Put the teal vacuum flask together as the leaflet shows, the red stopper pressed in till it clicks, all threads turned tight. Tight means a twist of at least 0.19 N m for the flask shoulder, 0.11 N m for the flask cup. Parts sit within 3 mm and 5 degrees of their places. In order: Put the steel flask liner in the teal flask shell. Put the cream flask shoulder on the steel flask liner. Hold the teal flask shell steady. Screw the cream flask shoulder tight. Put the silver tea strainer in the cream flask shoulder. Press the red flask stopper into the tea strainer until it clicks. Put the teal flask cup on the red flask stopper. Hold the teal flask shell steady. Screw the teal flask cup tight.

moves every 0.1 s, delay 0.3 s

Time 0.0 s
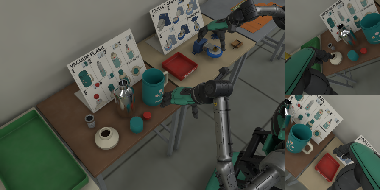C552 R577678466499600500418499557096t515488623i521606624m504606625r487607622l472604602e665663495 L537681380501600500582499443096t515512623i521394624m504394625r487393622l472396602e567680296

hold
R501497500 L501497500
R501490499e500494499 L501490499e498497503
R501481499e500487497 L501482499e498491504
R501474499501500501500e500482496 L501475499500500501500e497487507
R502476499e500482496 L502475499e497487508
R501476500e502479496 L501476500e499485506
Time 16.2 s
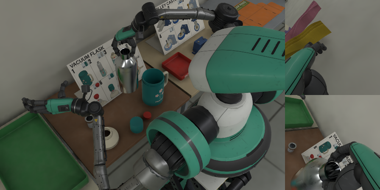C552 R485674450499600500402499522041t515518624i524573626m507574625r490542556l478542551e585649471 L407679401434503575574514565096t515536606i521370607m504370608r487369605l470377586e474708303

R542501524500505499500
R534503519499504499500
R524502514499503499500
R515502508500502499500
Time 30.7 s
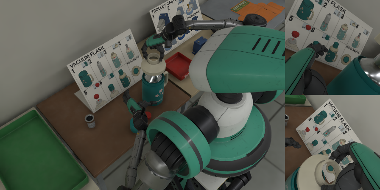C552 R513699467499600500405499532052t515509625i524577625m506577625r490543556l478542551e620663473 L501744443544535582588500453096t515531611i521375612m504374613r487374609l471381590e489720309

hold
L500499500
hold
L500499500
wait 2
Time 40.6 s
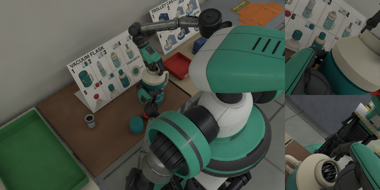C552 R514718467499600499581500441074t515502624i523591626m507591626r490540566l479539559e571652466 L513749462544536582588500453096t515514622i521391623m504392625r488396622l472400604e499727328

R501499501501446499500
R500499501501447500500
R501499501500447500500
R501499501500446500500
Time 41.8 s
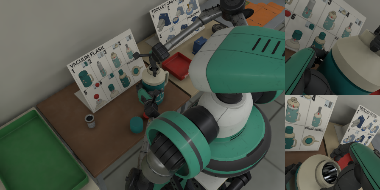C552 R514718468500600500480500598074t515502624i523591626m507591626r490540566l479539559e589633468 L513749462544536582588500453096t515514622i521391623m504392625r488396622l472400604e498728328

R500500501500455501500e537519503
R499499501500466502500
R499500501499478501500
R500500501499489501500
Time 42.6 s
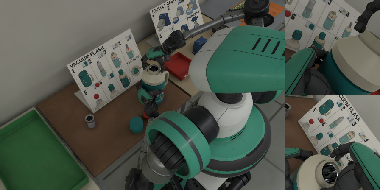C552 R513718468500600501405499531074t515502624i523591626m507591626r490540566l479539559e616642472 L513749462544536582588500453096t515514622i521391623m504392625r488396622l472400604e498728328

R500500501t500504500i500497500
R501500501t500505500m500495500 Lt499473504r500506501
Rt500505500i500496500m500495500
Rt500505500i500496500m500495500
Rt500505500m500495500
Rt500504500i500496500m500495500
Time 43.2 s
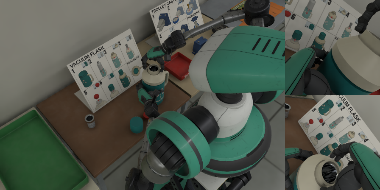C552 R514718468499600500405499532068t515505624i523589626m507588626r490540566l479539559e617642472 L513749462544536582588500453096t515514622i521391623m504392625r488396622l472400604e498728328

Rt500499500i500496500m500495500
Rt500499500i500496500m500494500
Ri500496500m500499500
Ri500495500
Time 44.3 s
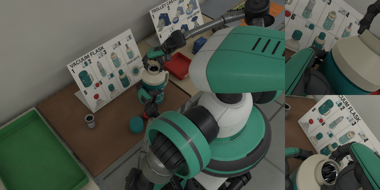C552 R514718468499600500405499532054t515510624i524579626m506578626r490540565l478539558e617642472 L513749462544536582588500453096t515514622i521391623m504393625r487396622l472400604e498728328

R500500500500516499500l500500498
R500500500500529500500i498484497r500500497l500500498
R500500499500541500500
R500500499500549499500r500501497l500501498 Lt498473504
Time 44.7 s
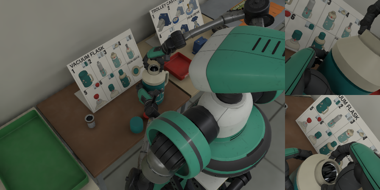C552 R514718468500600500408500538052t515511624i524578625m506578625r490540561l479540555e617642472 L513749462544536582588500453096t515514622i521391623m504393625r487396622l472400604e498728328

R500500500501552499500e452494498
R499500500501553499500
R499500499501554499500t504530494r500501498l500501499
R499500499500554499500
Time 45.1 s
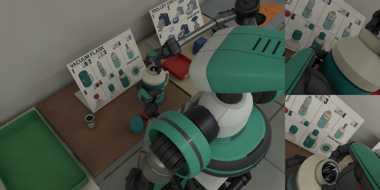C552 R514718468500600499447500585052t514511624i524578625m506578625r490541558l479540553e607642473 L513749462544536582588500453096t515514622i521391623m504393625r487396622l472400604e498728328

R499500499500554499500
R499500499500554499500r499501499e461503487
R499500499500554499500e463494483
R498500499500554500500e468497484
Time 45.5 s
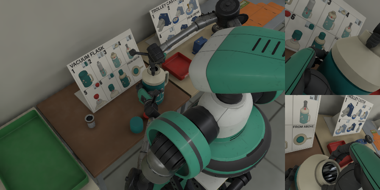C552 R514718468499600500513500599052t514511624i524578625m506578625r490542557l478541552e587642470 L513749462544536582588500453096t515514622i521391623m504393625r487396622l472400604e498728328

R498500500500554500500e474501486
R498500500500554500500
R498499500499554500500e487512495
R498500501499554500500
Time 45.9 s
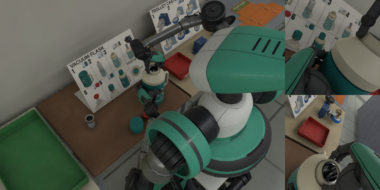C552 R514718468500600501585500552052t514511624i524578625m506578625r490542556l478542551e572643464 L512749462544536582588500453096t515514622i521390623m504393625r487396622l472400604e498728328

R499500501500554501500 Lt496473504i500517505r501506502
R499500500500554501500t505530494i498484497r500501500
R499500501499555501500
R499500502499555501500
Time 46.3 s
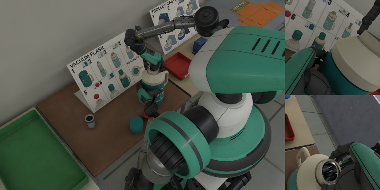C552 R514719468501600501597499476052t514511624i524579625m506578626r490542556l478542551e566647462 L512749462544536582588500453096t516514622i521390623m504393625r487396622l472400604e498728328

R499500502500554501500
R499500502500551501500
R500500502500547501500
R500499502500536501500
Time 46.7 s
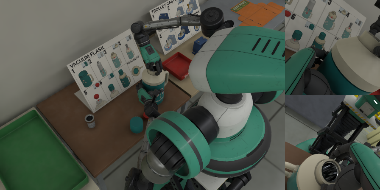C552 R514719467501600500551500414052t516512624i524579625m506578626r490543556l478542551e573651466 L513749462544536582588500453096t515514622i521391623m504393625r488396623l472400604e498728328

R500499502499524501500t502522497i498487498m500488497
R499499501499512501500t500508500i499496500m500496500
R499499501t500499500i500501500m500501500
R499499501500501501500t500499500i500501500m500501500
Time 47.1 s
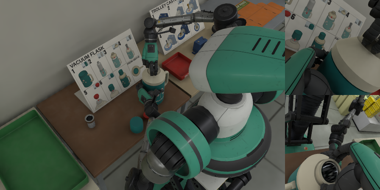C552 R514719467501600500494501400052t516511624i524579625m506578626r490543556l478542551e588651472 L513749462544536582588500453096t515514622i521391623m504393625r488396623l472400604e498728328

Rt500498500i500502500m500502500
R500500501t500498500i500502500m500502500
Rt500495500i500505500m500506500r500499501l500499501 Lt497473504m500511501r500505501
Rt499496500i500507500m500507499r500500503l500498504
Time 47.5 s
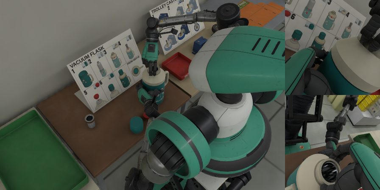C552 R514719468500600500487500401056t516510624i524582625m506580626r490543556l478542551e591651473 L513749462544536582588500453096t515514622i521391623m504393625r488396623l472400604e498728328

Rt499498500i500505500m500505499r500499504l500499503
Ri500501500r500497505l501498504
R500499500500499500500t499497500i500502500m500503500r500497504l501499504
R500499500500492500500i500503500m500504500r500498504l501499504
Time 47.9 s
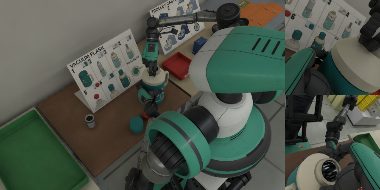C552 R514719468500600500487500401066t516505625i524588626m506587626r490542558l478540553e591651473 L513749462544536582588500453096t515514622i521391623m504393625r488396623l472400604e498728328

R500500499500482500500
R500500499501468500500r500500502
R499500499501456500500r500500502l500500501
R499499500500448500500
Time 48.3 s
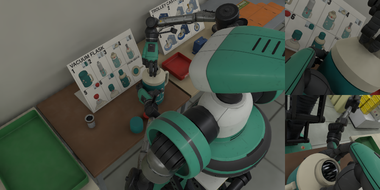C552 R514719468500600500495500400072t515503625i524590626m506590625r490539563l479539558e589651472 L513749462544536582588500453096t515514622i521391623m504393625r488396622l472400604e498728328

R500499500500444500500r500501501e463496483
R500500499500442500500
R500499499501442499500
R500499500501443499500
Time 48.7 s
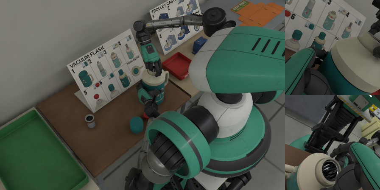C552 R514719468499600500557500418074t515502625i524591626m506591625r490539566l478539559e576652468 L513749462544536582588500453096t515514622i521391623m504393625r488396622l472400604e498728328

R500499500501443500500
R501500500501443500500
R501500500501443500500e509479501
R501499500500443499500
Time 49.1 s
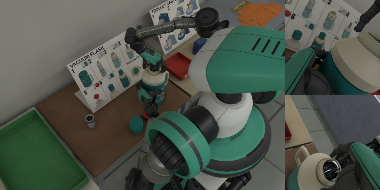C552 R514719468499600500599501488074t515502625i524591626m506591625r490540566l478539559e567649463 L513749462544536582588500453096t515514622i521391623m504393625r488396622l472400604e498728328

R500499500500443499500
R500500500500443500500
R501499500500443501500
R501499500500444500500e539485509 Lt498473504i499516505
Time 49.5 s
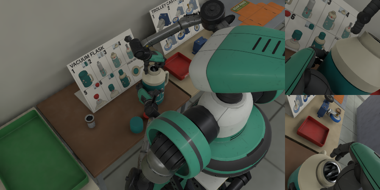C552 R514719468500600500574500567074t515502625i524591626m506591625r490540566l478539559e571641463 L513749462544536582588500453096t515514622i521391623m504393625r488396623l472400604e499727328

R501500499500444500500
R500500499499446500500
R500499500499450501500e551510511
R501500501500462501500
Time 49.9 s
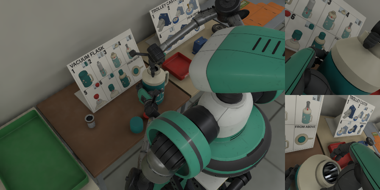C552 R514719468500600500499500600074t515502625i524591626m506591625r490540566l478539559e585634467 L513749462544536582588500453096t515514622i521390623m504393625r488396623l472400604e498728328

R501500501500475501500
R500500500499488501500
hold
R499500500500500500500
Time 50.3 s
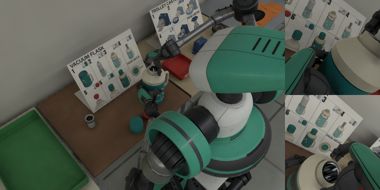C552 R514719468500600501439500579074t515502625i524591626m506591625r490540566l478539559e603636471 L513749462544536582588500453096t515514622i521390623m504393625r488396623l472400604e498728328

hold
hold
R501500501t500502500i500498500m500497500
Ri500499500m500498500
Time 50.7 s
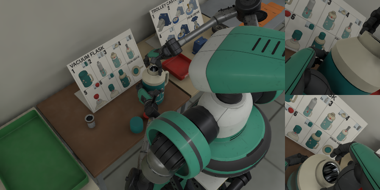C552 R514718468500600500433500574074t515502625i524591626m506591625r490540566l478539559e606637471 L513749462544536582588500453096t515514622i521391623m504393625r488396623l472400604e498728328

R501500501t501512500i500495500m500494500r500500499l501500499
Rt500504500m500496500r500500501l501500500
Rt500504500i500496500m500495500
Rt499498500i500496500m500495500r500500501l500500501
Ri500496500m500495500
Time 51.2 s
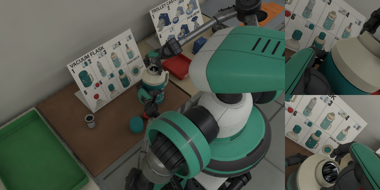C552 R514719468500600500433500575069t515506625i524590626m506589625r490540566l479539559e607637471 L513749462544536582588500453096t515514622i521391623m504393625r488396623l472400604e498728328

Ri500495500m500495500
Rt500499500i500495500m500495500
Ri500495500m500495500
Ri500495500m501500500
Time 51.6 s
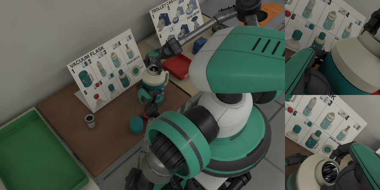C552 R514719468500600500433500575061t515508625i524585626m506583625r490540566l479539560e607637471 L513749462544536582588500453096t515514622i521390623m504393625r488396623l472400604e498728328

Ri500499500m500499500
Rt501512499i499495499m500495498r500500498l500500499
Rt501523497i499489498m500489497r500500497l501500497
Rt502530495i499486497m500486496
R500500499500501500500t502527496i499486498r500500497
R500499500500508500500t502529495i498483497m500483496r500500497l501500497
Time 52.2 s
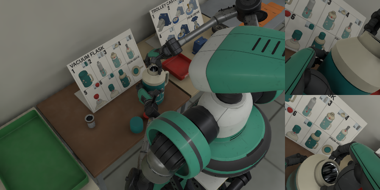C552 R514719468500600500434500575056t515508625i524579626m506579625r490540566l479539560e607637471 L513749462544536582588500453096t515514622i521391623m504393625r488396623l472400604e498728328

R500499500500516500500
R500500500500530500500r500500497
R500500499500542500500r500500497l500500498
R499500499500550500500
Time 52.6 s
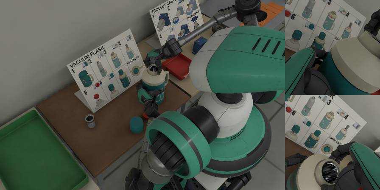C552 R514719468500600500437500578052t515511624i524578625m506578625r490540562l479539556e606637471 L513749462544536582588500453096t515514622i521391623m504393625r488396623l472400604e498728328

R499500499500554499500
R499500499500555499500t504530494m499485496r500501498l500501498e455506489
R499500499501555499500
R499500499501555499500
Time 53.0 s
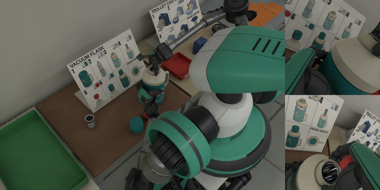C552 R514719468499600500488500599052t514510624i524577625m506577625r490540559l479539554e592637470 L513749462544536582588500453096t515514622i521391623m504393625r488396623l472400604e498728328

R499500500500556500500t505530495r499501499l500501499e469510488
R499500500500556500500
R498499500500555500500
R498500500500555500500r500502499l500501500e486509493
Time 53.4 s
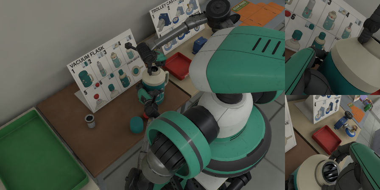C552 R514719468500600501564500577052t513510624i524577625m505577625r490541557l479540552e575642466 L513749462544536582588500453096t515514622i521391623m504393625r488396623l472400604e498728328

R498500501500555500500
R498499501500555501500
R499500501500556501500e509511508
R499500502500556501500
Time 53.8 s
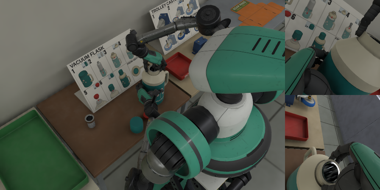C552 R514719468500600500599500517052t514510624i524577625m505577625r490541557l478541551e567646462 L512749462544536582588500453096t515514622i521390623m504393625r488396623l472400604e498728328

R499500502500555501500
R499500503500553501500
R500500502500549501500
R500500502500538501500
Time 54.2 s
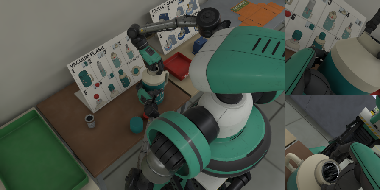C552 R514719467501600501574500433052t515511624i524578625m505577625r490543556l478542551e570650465 L512749462544536582588500453096t516514622i521390623m504393625r488397623l472400604e498728328

R499499502499526501500t509529495m500483495
R498499502499514501500
Lt499471505i500519504m500514501r500502500l500503501
hold
